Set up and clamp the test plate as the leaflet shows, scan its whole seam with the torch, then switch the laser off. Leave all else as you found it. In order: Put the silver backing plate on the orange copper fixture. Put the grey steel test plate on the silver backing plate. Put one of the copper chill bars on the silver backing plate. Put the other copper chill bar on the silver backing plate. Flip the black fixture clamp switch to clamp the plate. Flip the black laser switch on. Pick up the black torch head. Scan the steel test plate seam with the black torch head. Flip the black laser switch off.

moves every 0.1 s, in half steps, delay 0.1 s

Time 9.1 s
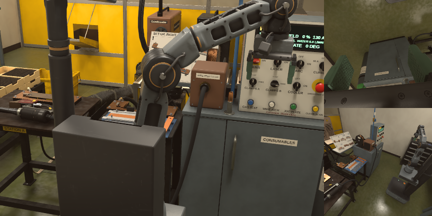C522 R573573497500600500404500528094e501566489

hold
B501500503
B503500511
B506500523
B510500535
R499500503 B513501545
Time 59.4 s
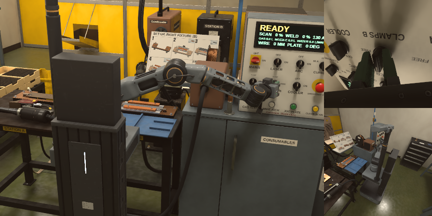C522 R629628658562499579421506562018e517609628

R469482464504500505500
R476464469504500505500
R488438484
R496416495501500502500
R500408500
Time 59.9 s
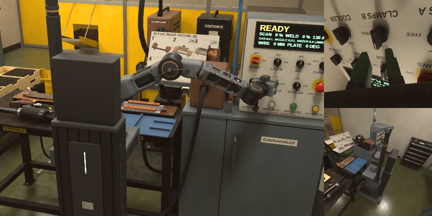C522 R624621651562499579421501562026e512601625

R503418505
R512446516
R523476529
R525494532
R520498528
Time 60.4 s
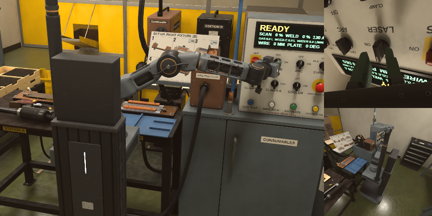C522 R626604655562500579421500562026e512600627

R512498514
R504502505
R500500500
hold
R500500500504500505490
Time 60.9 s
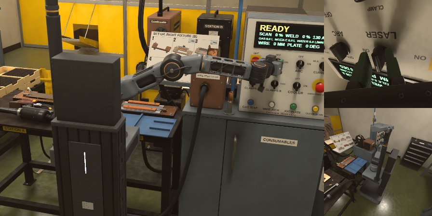C522 R629603658562499579421500562026e514604629

R500500500528500535500
R500500500553500567500
R500500500564500580500
R499500503566500584500
R500500504567500585500
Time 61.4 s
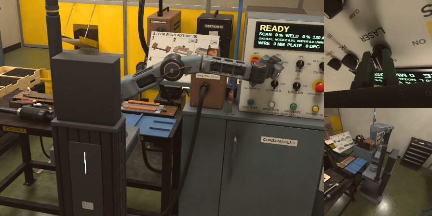C522 R629604658562499578432450554017e514604628

R499498503568500585500
R501498502567500583500
R501498502562500576500
R501498502539500548500
R500500500513500518500
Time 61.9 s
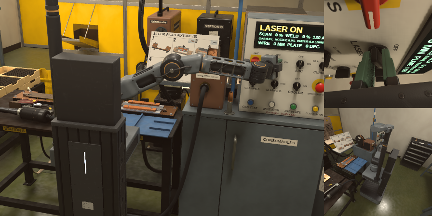C522 R629604658562499578496400503016e514604629

R500500500
hold
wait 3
R499500498
hold
hold
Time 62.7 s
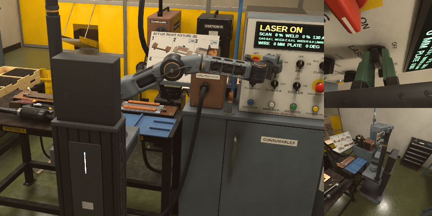C522 R629603658562500578504400497016e514604629

hold
R484500481499500498510
R467500460498500496500
R446496444496498495500
R429496446493494495500
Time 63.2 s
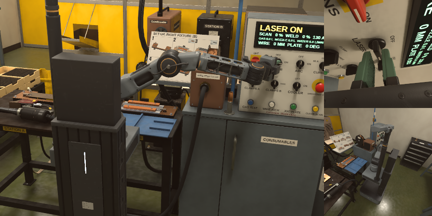C522 R624603652562499578502400498016e511599627

R405492480491482495500
R384486519489472496500
R374482547487466495500
R370482557487464495540
R370484562486464494540
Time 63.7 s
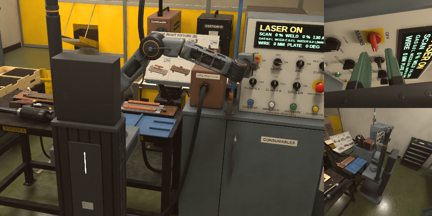C522 R595600654545504589496400507030e494582626

R371484564485462492540
R370484562483462488539
R370488562482462486500
R368492563481462485500
R368496563482460482500
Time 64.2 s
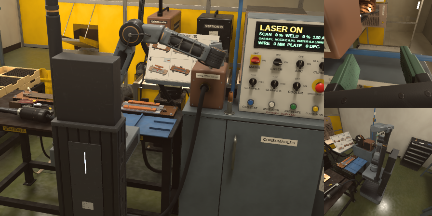C522 R560597670515515598482403518075e474570632

R369500560481458480500
R369506560480458478500
R369512560480458478500
R370518557481456480500
R371524555481456480500
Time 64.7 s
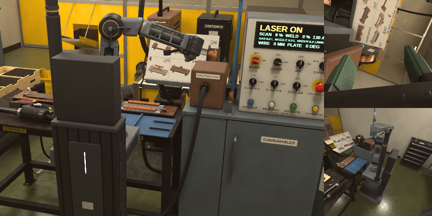C522 R525599687484532593456413522083e452566636

R372530552481456480500
R371536550481454480500
R372542547483452479500
R375544546483452479500
R376546543483452479500
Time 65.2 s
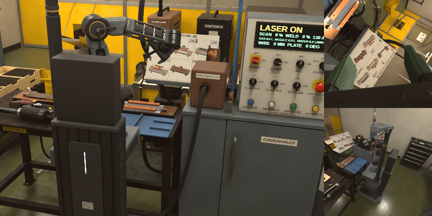C522 R490609701457552574433427512083e436566632

R375548539483452479500
R375550537486452480500
R376550534488452479500
R378552533488452479500
R376554530488452479500
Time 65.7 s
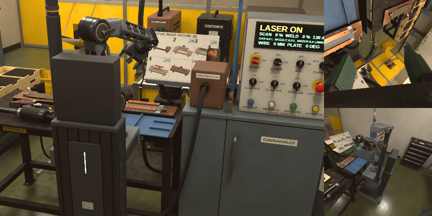C522 R456622711443570542420442488083e437567623

R376554530490454480500
R375554528490454480500
R377554527492456479500
R379554526494456478500
R378556524495458480500
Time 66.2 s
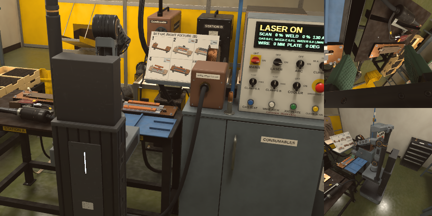C522 R423638718447584511421455459083e447566632

R377558522497458479500
R378558520498460479500
R378556520499462480500
R378558520499462480500
R379560517502462481500
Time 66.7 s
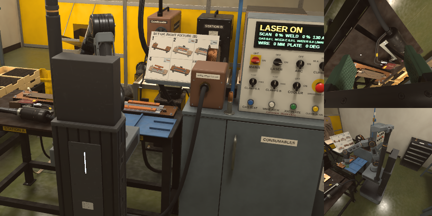C522 R391653724465593490434468432083e439569657

R378562515504462480500
R382560514505466482500
R386558514507468483500
R394554512508470485500
R402550510509474487500
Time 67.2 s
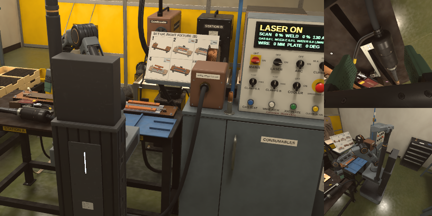C522 R360669728487598485455481413083e417583675

R421540508506480490500
R445528505505484493500
R470516503
hold
hold
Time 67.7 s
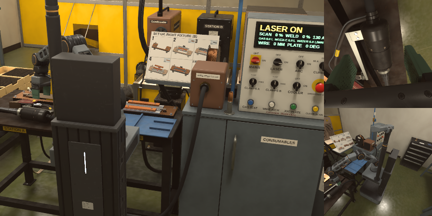C522 R345676730496599488467488406083e403596680

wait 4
R501500502
hold
hold
hold
R490520503
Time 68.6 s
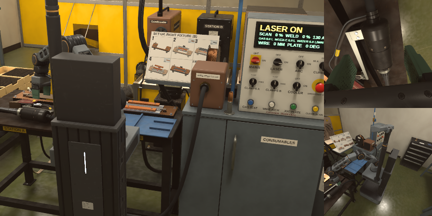C522 R345676730496599488467488406083e403596680

R480544505
R472568507
R470580506502500499500
R477576503
R487564500
